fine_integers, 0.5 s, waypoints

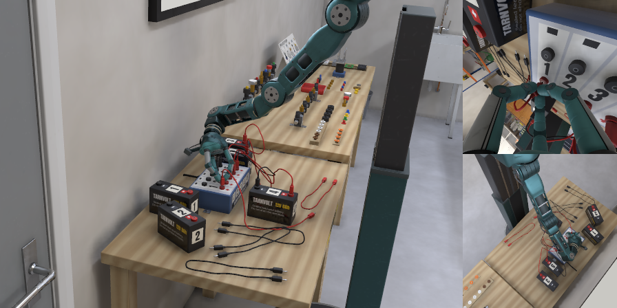R 412 70 104, -45 50 -74, -41 -85 -32, 5, tips 0 -14 151, 4 2 149, -12 7 151. Base. Camera -56 1632 888, 25 -89 -39, -95 -30 6
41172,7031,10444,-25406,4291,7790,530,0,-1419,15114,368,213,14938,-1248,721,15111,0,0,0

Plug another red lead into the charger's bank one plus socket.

40986,7180,10699,-26360,4337,6837,1233,0,-1774,15073,613,360,14951,-1526,895,15105,-12,0,1
